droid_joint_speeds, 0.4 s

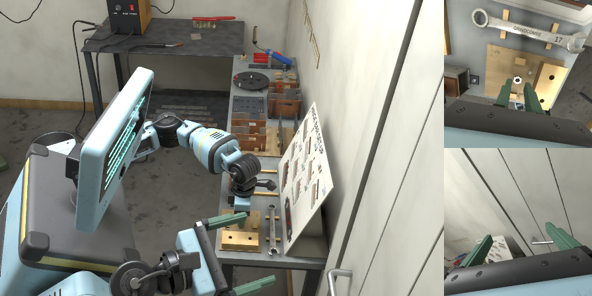R joints 61 101 34 135 78 -64 -109, 413 -341 1260, 99 8 -7, 5 -96 -29, 110. L joints 133 18 -93 83 -82 91 42, 562 58 865, -1 0 -100, -40 -92 1, 26. Torso joints 284. Base. Camera 212 -747 1827, 26 75 -61, 95 -32 1

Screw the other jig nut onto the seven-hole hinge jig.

[0.00, 0.00, 0.00, 0.00, 0.00, 0.00, 0.00, 0.00, -0.02, 0.00, -0.01, 0.01, -0.02, -0.01, 0.02, 0.76, 0.000, 0.000, 0.000, 0.000]
